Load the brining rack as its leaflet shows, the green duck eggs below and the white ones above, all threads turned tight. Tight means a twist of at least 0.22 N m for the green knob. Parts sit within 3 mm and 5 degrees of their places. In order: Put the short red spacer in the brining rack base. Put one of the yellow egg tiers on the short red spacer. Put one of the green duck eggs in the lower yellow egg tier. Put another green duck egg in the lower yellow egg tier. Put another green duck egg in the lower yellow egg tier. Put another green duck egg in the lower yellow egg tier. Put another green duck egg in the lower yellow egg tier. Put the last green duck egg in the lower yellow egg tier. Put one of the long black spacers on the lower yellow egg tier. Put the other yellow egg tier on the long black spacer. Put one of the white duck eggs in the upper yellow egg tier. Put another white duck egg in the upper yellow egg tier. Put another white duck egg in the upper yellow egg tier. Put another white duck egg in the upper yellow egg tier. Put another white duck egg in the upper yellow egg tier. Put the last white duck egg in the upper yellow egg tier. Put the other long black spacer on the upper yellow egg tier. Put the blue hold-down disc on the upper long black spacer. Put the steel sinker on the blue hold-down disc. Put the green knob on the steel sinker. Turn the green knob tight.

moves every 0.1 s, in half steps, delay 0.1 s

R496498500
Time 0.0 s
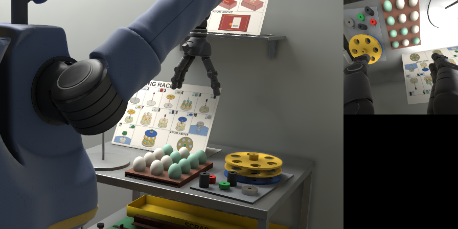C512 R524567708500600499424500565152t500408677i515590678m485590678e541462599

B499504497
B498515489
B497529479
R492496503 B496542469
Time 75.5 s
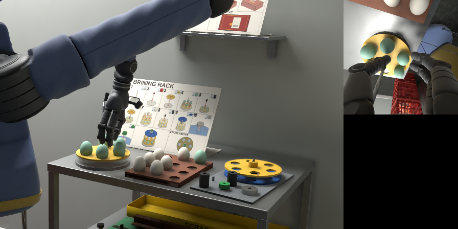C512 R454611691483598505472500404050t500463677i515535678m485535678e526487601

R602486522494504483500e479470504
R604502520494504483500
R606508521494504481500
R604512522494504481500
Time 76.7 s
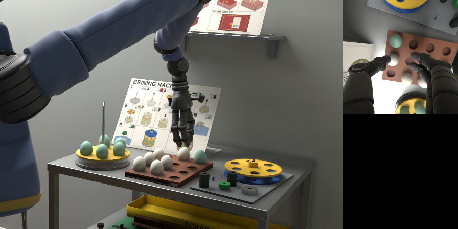C512 R520614704517598493465499406050t500463677i515535678m485535678e516481611

R532506506
R512502503
hold
R498498502
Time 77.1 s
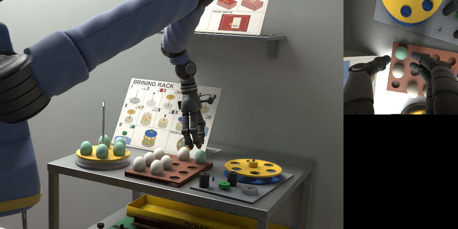C512 R528616705521598492465500406050t500463677i515535678m485535678e516483613

hold
R498500500
R502512498
R506528497
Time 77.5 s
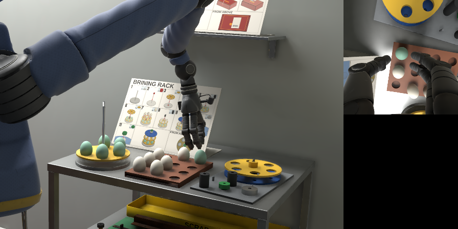C512 R529616705521597492465500406050t500463677i515535678m485535678e516483613

R511546495498500500500
R511556493t500505499i500495499m500496500
R508546497t500506499m500495500e511530511
R504526498i500495500
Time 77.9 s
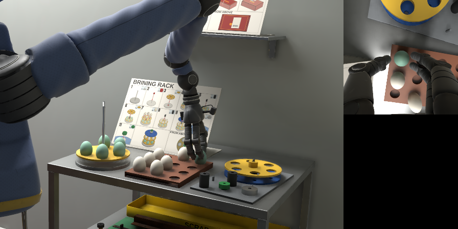C512 R531627704521597491465499406046t500465677i515533678m485534678e518489615

R498510498t500505500i500496500m500495500
Rt500504500i500501500m500501500
Rt500499500i500500501m500500501
Rt500502499i500498499m500498499
R498494500t500505499i500495499m500495499
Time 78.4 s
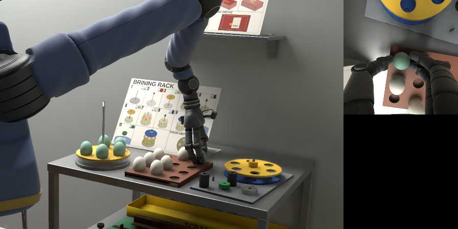C512 R532629704521597492465500406040t500469677i515531678m485532678e519490616

R498482502
R498466502t500505499
R498442502t500505498i500496499m500495499
R492426501502502500500
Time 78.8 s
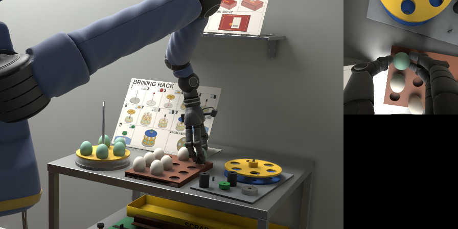C512 R532626704521597492465500406038t500470676i515529678m485531678e518488615

R472426513502512502500
R447438524502522502500e473480521
R423454539502530502500e465490540
R406466545502534502500e464502550
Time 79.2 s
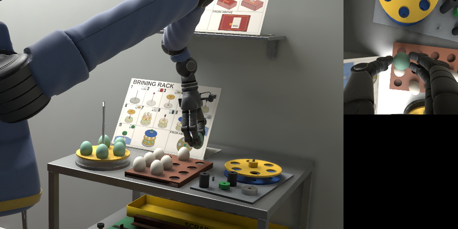C512 R527612706519598492457501410038t500470676i515529678m485531678e515481614

R398476546502534504500e465512556
R400480547502534504500e453500559
R402484547500534502500e440490561
R398486548500534502500e444500562
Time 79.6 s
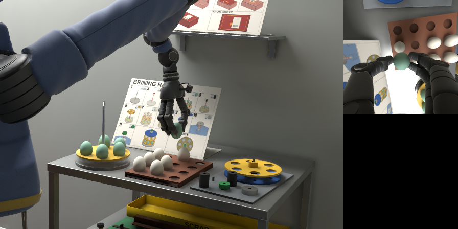C512 R507607716515598489436501423038t500470676i515529678m485531678e507480624

R396488548500534502500e443500558
R398490544502534502500e437496555
R397490540500534502500e444504552
R395488536500534502500
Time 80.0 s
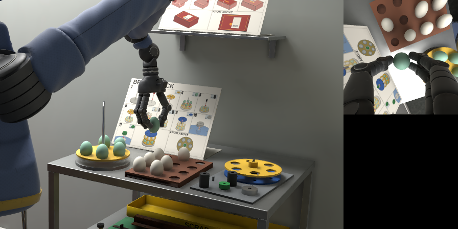C512 R485604726511598485419500441038t500470676i515529678m485531678e493478636

R392488530500534502500e452508545
R391488523500532502500e443496538
R390486511498532500500e454500531
R392488495498534500500e465498522
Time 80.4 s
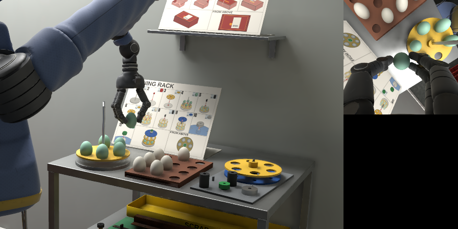C512 R463602732506598483407500463037t500470676i515529678m485531678e482478645

R396488474498534502500e479486506
R403492452498534502500e501494494
R413506437498534502500e527516493
R423526435496534502500e541534497
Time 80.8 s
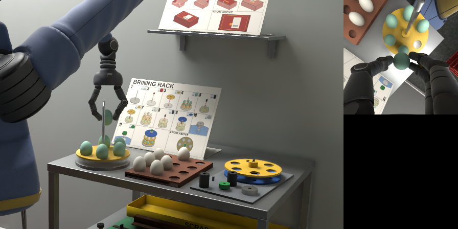C512 R441600728503598480401500487037t500470676i515529678m485531678e477476647

R446544445496528502500
R466554460496520502500
R483546476498512502500
R493530487
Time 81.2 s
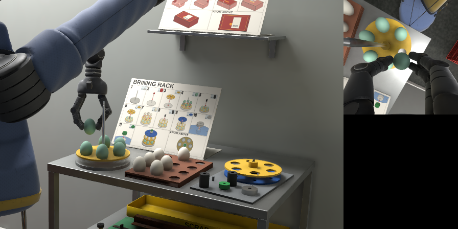C512 R429609717498598478400500508037t500470676i515529678m485531678e484484647

R497514494
hold
hold
hold
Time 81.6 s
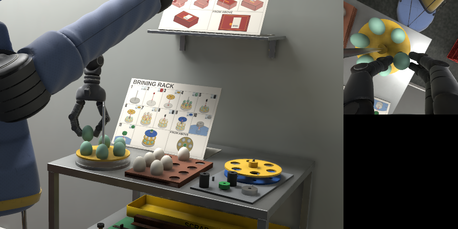C512 R428613715497597478400500510037t500470676i515529678m485531678e486488648

hold
hold
R500498498
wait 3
R500518498
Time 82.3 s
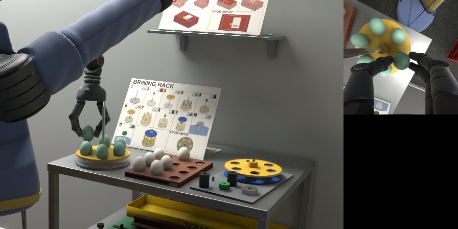C512 R428613715497597478400499510037t500470676i515529678m485531678e487488648

R500536496500500498500
R498542496
R498534498
R498524498
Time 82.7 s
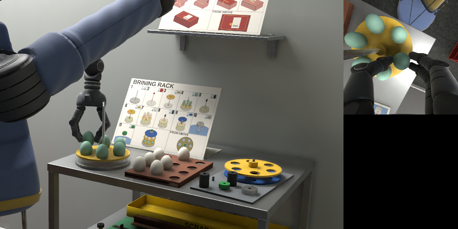C512 R428620714498597477400500510037t500470676i515529678m485531678e487492650

R498516498t500504499i500497499m500496499
Rt500501500i500499500m500499500
Rt500499500i500501500m500501500
Rt500498500i500502500m500502500
